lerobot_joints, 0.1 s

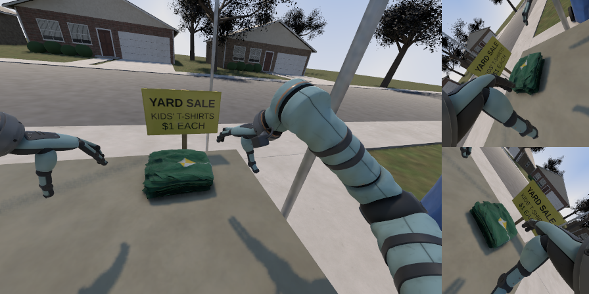R joints 81 65 -22 112 108 -114 74, 572 -199 212, 9 3 -100, 94 32 10, 81, tips 12 -31 89, 18 110 89, 3 111 91. L joints 110 77 -67 107 115 -69 37, 579 142 201, 7 -7 -100, -75 66 -10, 81, tips 12 10 103, 18 -89 104, 3 -89 106. Torso joints 116. Base. Head -19 13. Camera 252 -30 440, 81 -32 -49, -31 -95 10
{"right_j1.pos": 80.6, "right_j2.pos": 65.1, "right_j3.pos": -21.7, "right_j4.pos": 112.3, "right_j5.pos": 107.6, "right_j6.pos": -113.9, "right_j7.pos": 73.6, "right_grip.pos": 100, "right_thumb_x.pos": 12.3, "right_thumb_y.pos": -31.2, "right_thumb_z.pos": 88.7, "right_index_x.pos": 17.7, "right_index_y.pos": 109.6, "right_index_z.pos": 89.4, "right_middle_x.pos": 3.3, "right_middle_y.pos": 110.8, "right_middle_z.pos": 91.1, "left_j1.pos": 109.5, "left_j2.pos": 76.8, "left_j3.pos": -67.2, "left_j4.pos": 106.9, "left_j5.pos": 114.8, "left_j6.pos": -69.0, "left_j7.pos": 37.4, "left_grip.pos": 100, "left_thumb_x.pos": 12.3, "left_thumb_y.pos": 10.3, "left_thumb_z.pos": 103.0, "left_index_x.pos": 18.3, "left_index_y.pos": -89.1, "left_index_z.pos": 104.2, "left_middle_x.pos": 3.4, "left_middle_y.pos": -89.3, "left_middle_z.pos": 105.6, "t1.pos": 115.7, "forward.pos": 0.0, "left.pos": 0.0, "turn_left.pos": 0.0, "pan.pos": -19.0, "tilt.pos": 12.6}

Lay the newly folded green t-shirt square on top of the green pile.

{"done": true}
